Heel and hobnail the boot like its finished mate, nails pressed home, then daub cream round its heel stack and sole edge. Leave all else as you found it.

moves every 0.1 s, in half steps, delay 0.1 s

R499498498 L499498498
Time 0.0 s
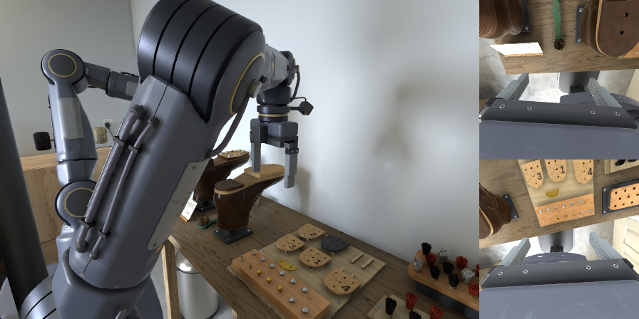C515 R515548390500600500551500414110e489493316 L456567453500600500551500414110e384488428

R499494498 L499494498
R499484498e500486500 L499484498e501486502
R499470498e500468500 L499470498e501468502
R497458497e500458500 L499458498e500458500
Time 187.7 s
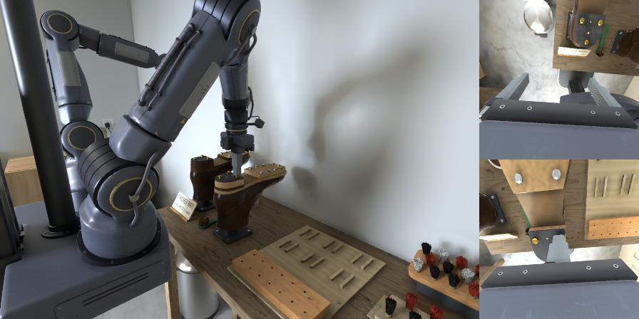C515 R495564443501600501562500422000e492468374 L429535499500600500563500422110e363457464

R502500501500500500510
R502500501500500500505
hold
hold
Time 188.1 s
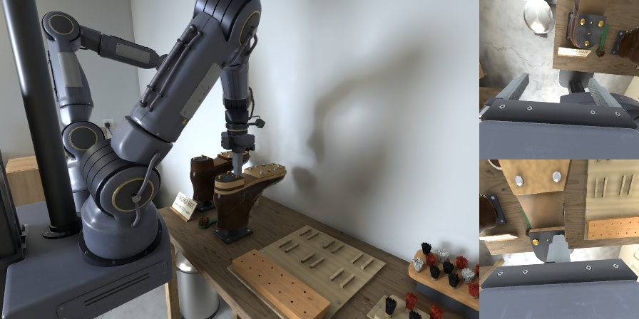C515 R495564444501600500562500422000e492469374 L430536500500600500563500422110e363457464

hold
hold
hold
R498494499
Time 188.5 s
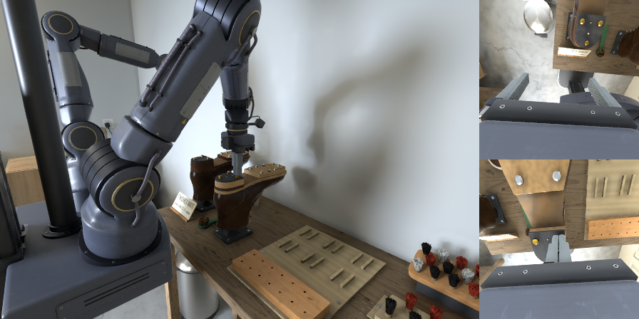C515 R495564443501600500562500422000e492469374 L430535500500600500563500422110e363457464

R498486499
hold
hold
R497500498
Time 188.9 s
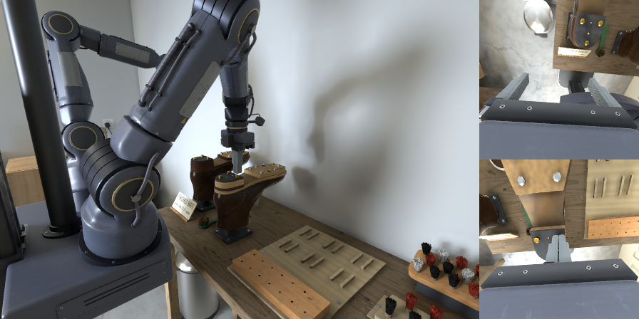C515 R495562444501600500562500422000e491468373 L430536500500600500563500422110e363457464

R497504498
R497512498
R497520498499500502500
R498524499
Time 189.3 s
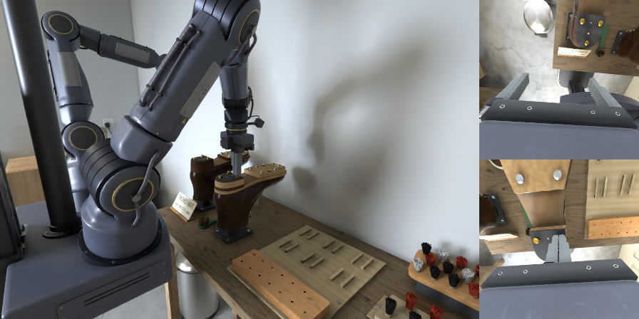C515 R495564443500600500562500422000e492468374 L430535499500600500563500422110e363457464

R498532499
R498534499
R499532497
R499522497
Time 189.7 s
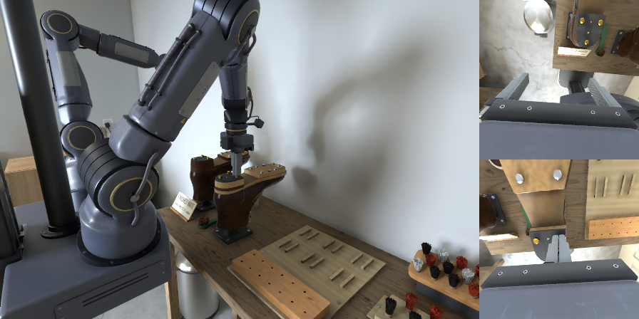C515 R495564443501600500562500422000e492468375 L429536499500600500563500422110e363457464

R499510497
R498508499
hold
R498508499
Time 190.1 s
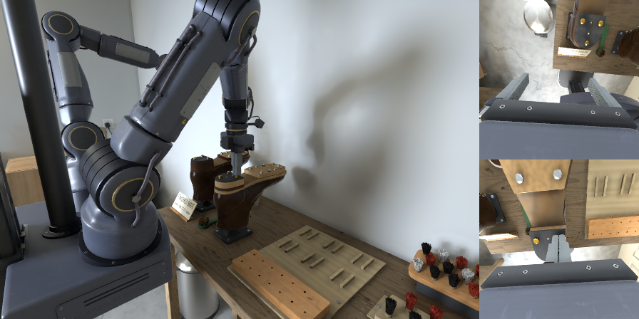C515 R495564444500600500562500422000e492469375 L430536500500600500563500422110e363457464

hold
R498506499
R498498499
R498490499
hold
R493494496
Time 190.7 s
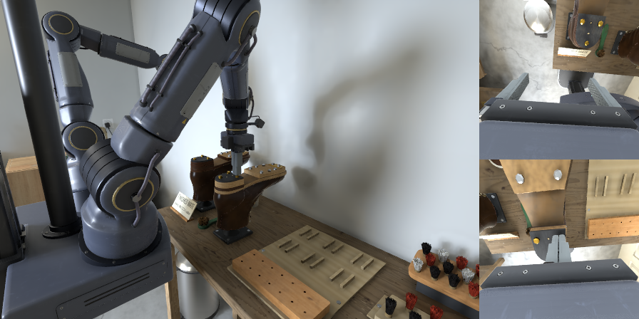C515 R495563444500600500562500422000e492468374 L430536500500600500563500422110e363457464

R475498492
R452498487
R441498486
R445500486
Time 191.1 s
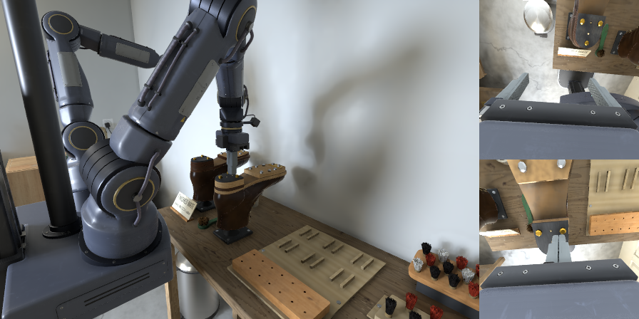C515 R488563442500600500562500422000e488466373 L430535500500600500563500422110e363457464

R467510489
R489520496
R498526499
R498532499
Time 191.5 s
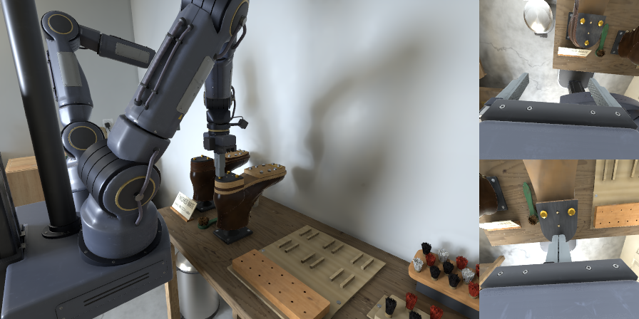C515 R482564440500600500562500422000e487465373 L430535499500600500563500422110e363457464

R499534497
R499532497
R499522497
R499510497
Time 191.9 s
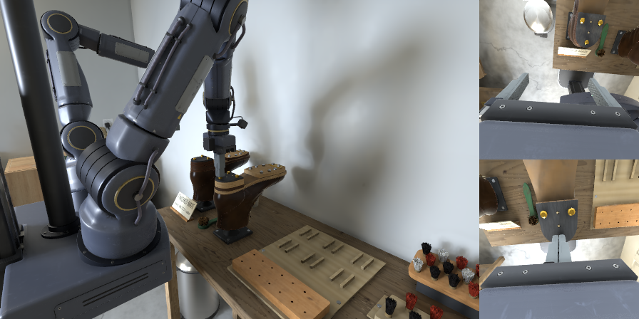C515 R482564440501600500562500422000e487465374 L429536499500600500563500422110e363457464

R499508497
hold
hold
hold
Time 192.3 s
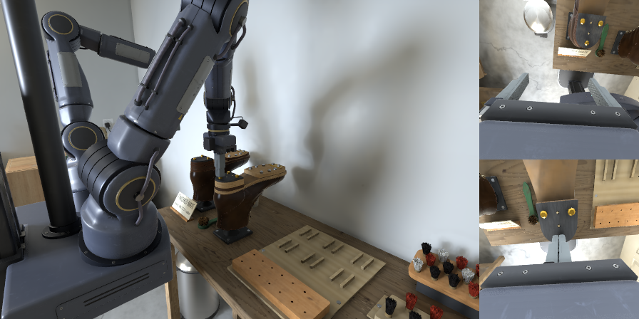C515 R482564440500600500562500422000e487465373 L430536500500600500563500422110e363457464

R498496499 L508508491500500500460
R501482498502500501536e503498488 L519518481498500499460
R504458498509500505500 L532528470498500499460
R509440493516500512500 L544538461499498497500
